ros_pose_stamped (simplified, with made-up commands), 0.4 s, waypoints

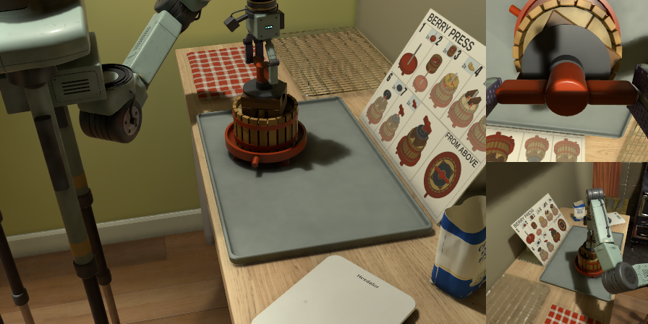R 585 -49 219, 0 0 -100, -5 100 0, 116. Base. Camera 246 -1202 772, 20 81 -56, 96 -26 -4
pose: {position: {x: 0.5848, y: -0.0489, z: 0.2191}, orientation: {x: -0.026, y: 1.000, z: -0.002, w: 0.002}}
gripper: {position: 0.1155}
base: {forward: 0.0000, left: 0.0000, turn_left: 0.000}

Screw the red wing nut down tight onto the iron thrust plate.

pose: {position: {x: 0.5845, y: -0.0496, z: 0.2184}, orientation: {x: 0.304, y: 0.953, z: -0.002, w: 0.001}}
gripper: {position: 0.1019}
base: {forward: -0.0005, left: 0.0000, turn_left: 0.000}
